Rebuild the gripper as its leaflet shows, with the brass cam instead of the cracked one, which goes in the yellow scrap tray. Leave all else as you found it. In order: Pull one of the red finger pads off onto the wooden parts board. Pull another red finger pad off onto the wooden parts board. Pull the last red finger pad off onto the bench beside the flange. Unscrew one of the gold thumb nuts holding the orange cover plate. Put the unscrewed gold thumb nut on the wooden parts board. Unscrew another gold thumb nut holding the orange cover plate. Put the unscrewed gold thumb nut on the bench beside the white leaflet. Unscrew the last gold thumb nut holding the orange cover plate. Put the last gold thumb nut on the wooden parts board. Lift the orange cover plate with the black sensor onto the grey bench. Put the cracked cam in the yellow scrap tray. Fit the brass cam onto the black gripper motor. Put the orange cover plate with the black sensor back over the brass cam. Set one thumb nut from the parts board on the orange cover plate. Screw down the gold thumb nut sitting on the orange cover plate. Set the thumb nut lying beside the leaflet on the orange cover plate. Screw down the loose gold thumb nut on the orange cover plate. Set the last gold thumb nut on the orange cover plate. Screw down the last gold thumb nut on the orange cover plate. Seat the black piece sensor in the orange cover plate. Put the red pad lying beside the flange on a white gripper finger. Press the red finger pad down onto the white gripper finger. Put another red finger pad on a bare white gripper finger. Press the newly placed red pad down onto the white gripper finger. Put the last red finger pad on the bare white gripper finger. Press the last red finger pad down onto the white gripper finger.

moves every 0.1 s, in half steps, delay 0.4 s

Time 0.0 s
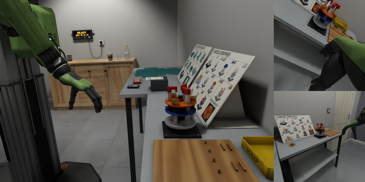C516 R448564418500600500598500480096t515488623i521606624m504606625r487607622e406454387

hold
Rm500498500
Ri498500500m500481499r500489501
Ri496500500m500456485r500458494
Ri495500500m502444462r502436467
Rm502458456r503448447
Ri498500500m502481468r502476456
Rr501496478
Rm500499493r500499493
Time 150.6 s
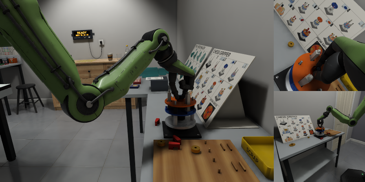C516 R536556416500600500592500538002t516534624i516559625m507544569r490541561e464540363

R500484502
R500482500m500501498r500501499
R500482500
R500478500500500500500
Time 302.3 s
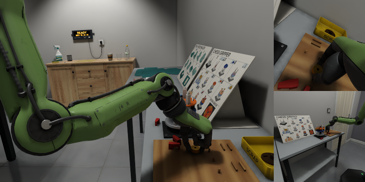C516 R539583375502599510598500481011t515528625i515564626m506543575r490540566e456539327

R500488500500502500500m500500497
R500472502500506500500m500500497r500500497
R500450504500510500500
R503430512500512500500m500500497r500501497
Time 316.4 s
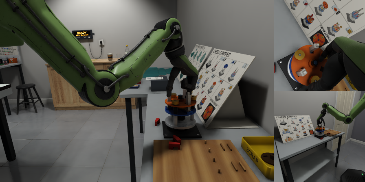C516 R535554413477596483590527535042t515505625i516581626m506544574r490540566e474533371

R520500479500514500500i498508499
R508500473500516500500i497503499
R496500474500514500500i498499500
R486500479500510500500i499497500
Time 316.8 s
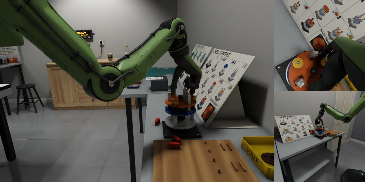C516 R540554415477596483590528535045t515505625i517587626m506544574r490540566e477530373

R479500486i500496501
R475500492500498500500i501495501
R474500500500492500500i502494501
R475500512500488500500i502491501
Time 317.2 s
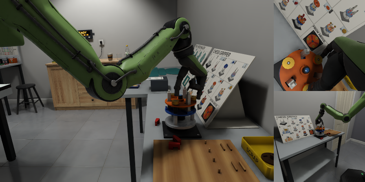C516 R541554411475596485592528526048t515505625i514593625m506544574r490540566e478530371

R478500522500484500500i504491501
R490500531500484500500i505493501
R501502534500484502500i504500500
R516502529i502503500
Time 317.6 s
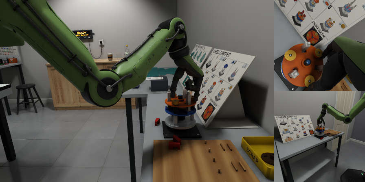C516 R537554408476596485593527526049t515505625i512594625m506544574r490540566e475533368

R523500520i500505500
R525500508i499507500
R528500498500506498500i498508500
R531500490500512498500i498509499
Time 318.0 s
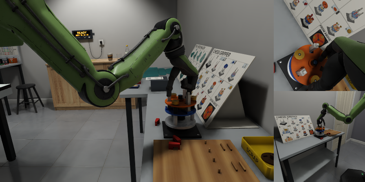C516 R535554413477596483590527535043t515505625i516582626m506544574r490540566e474533371

R529500482500514500500i497508499
R519500485500510500500i497504499
Ri499499500
Ri500497500
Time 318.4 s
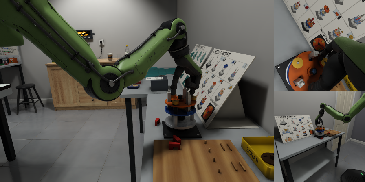C516 R540554416477596483589528536044t515505625i518584626m506544574r490540566e477530374

hold
R500498498t500503500i500495500
R500488498t500510500i500488500
R500478500500502500500t500510500i500487500
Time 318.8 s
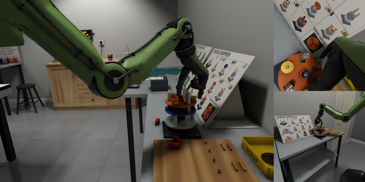C516 R544554413476596485592528529048t515505625i514592625m506544574r490540566e479529373

R502476502504504496500t500510500i500496501
R502482502507508492500t500509500i500505500
R504492500511510489500t500508500
R506500500513510485500t501499499i501493499
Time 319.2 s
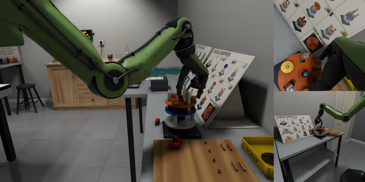C516 R544552413476596485592527529037t515510625i514582625m506544574r490540566e480528373

R506506502515510485500t500501500i500496500
R506506502515512485500t500502500i500489500
R504506500515512485500t500504500i500499500
R504506500515510485500t501509498i501494499m500500498r500500498
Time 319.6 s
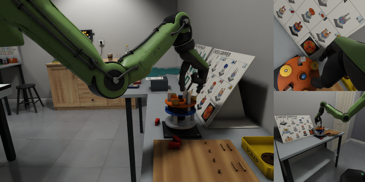C516 R544549414481598490594521526028t515520625i515583625m506544574r490540566e479529371

R504508500513508487500t500501500i500496500m500500501r500500501
R504508502511506491500t500502500i500496500m501500500r501500500
R502510502t499497501i499499501m500500501r500500501
R502512502t500502500i500498500
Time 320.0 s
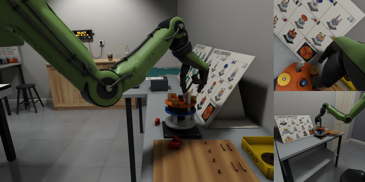C516 R546550414493600504598507519022t515522624i515575625m506544574r490540566e474534366

R500512500t500506499i500493499m500500499r500500499
R500510500t500499500i500499500m500500501r500500501
R500510500m500500501
R500510500r500500501
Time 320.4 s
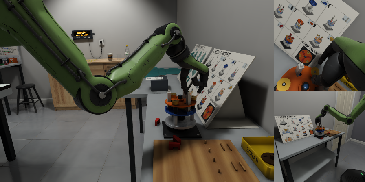C516 R547552415498599510599500516018t515525624i515571625m506544574r490540566e472536364

R498512500
R498512500
R500508502
hold
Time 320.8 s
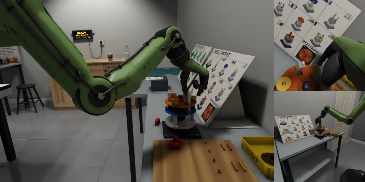C516 R547554415498599510599500516016t515525624i515570625m506543574r490540566e471536363

R500500500500500498500
hold
R500500500500500500500
Rt500505500i500495500
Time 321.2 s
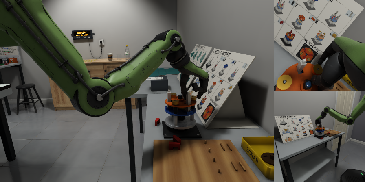C516 R547557415498599510599500516018t515523624i515570626m506544574r490540566e470537363

Ri500494500
Rt500505500i500494500
Rt500505500i500494500
Rt500502499i500497499
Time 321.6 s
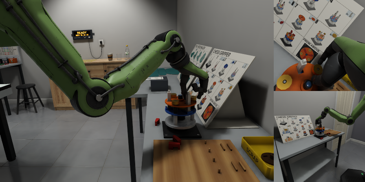C516 R547557415498599510599500516018t515523624i515570626m506544574r490540566e470537363

Rt501506499i501493498m500500498r500500498
Rt501510497i502489496m500500497r500500497
Rt501511497i502488496
Rt501512497m500500497r500500497
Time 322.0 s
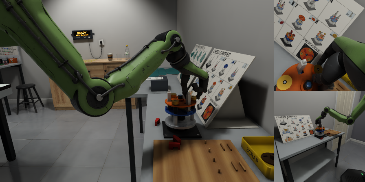C516 R547557415498599510599500516012t515528625i515566626m506544574r490540566e470537363

Ri501488497m500500497r500500497
Rm500500497
Rt500508498i501492498m500500497r500500497
Rt500506499i501493499m500500497
Rt500508498i501492498m500500501r500500501
Rt500499500i500501500m500500503r500500503
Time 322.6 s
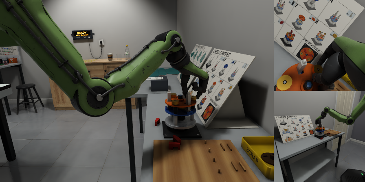C516 R547557415498599510599500516010t515529624i515564625m506544570r490541562e470537363

Rt500496500i500504500m500500505r500500504
Rt496496500i504504500r500500503
Rt490499500i510501500m500501503r500500503
Rt486504500i514496500m500501502
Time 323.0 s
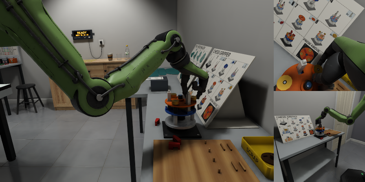C516 R547557415498599510599500516011t515528624i515565626m506544568r490540560e470537363

Rt486507500i512493500m500500502r500500502
Rt493508500i506492499m500500502
Rt502510499i499491498r500500502
Rt508511499i495489498
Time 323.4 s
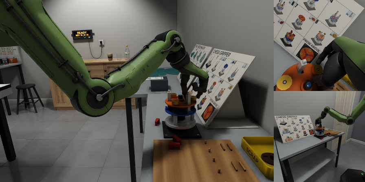C516 R547557415498599510599500516015t506526625i525567626m506544573r490540565e470537363

Rt509507499i494492498m500500501
Rt508506500
Rt509505500i495494498
Rt509506499i495495498
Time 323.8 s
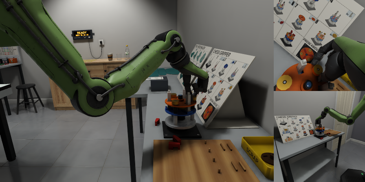C516 R547557415498599510599500516002t500534624i530558625m506544575r490540567e470537363

Rt510506498i494495497m500500501
Rt511507498i494494497r500500501
Rt511508497i494493497
Rt511509497i495493497
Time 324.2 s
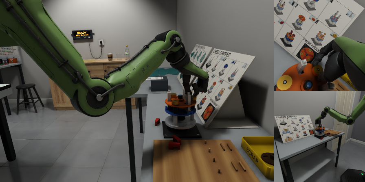C516 R547556415498599510599500516004t503533625i527559626m506544575r490540567e470537363

Ri496492497
Rt504500500i496501500
Rt502497500i498503501
Rt501495500i499505501
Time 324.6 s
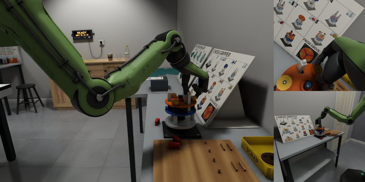C516 R547557415498599510599500516009t510529625i520563625m506544576r490540568e470537363

Rt499496500i502504500
Rt493499500i507502500
Rt487503500i513497500
Rt485507500i514494500
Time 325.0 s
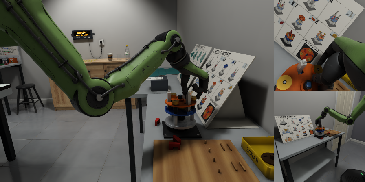C516 R547557415498599510599500516013t514527625i515566626m506544576r490540568e470537363

Rt490508499i509492499
Rt499509500i502492499
Rt506510499i496490498
Rt509510499i494490497
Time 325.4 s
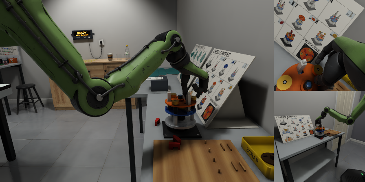C516 R547557415498599510599500516015t505526625i525567626m506544576r490540568e470537363

Rt508506499i495494498
Rt509505499
Ri495495498
Rt510505499i495495498
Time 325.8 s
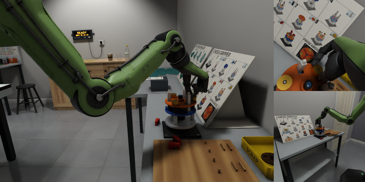C516 R547557415498599510599500516001t501535624i529557625m506544576r490540568e470537363

Rt511506499i494495498
Rt511506498i494494497
Rt511508497i494494497
Rt510509497i495493497
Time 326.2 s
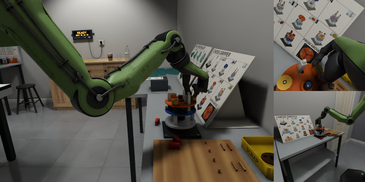C516 R547557415498599510599500516004t504533624i525560625m506544576r490540568e470537363

Ri497492498
Rt503498500i497502500
Rt502495500i499505500
Rt500495500i500505500
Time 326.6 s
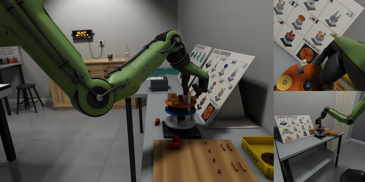C516 R547557415498599510599500516009t511529624i519563625m506544576r490540568e470537363

Rt495497500i505503500
Rt489501500i511499500
Rt485506500i514495500
Rt488508500i512493500
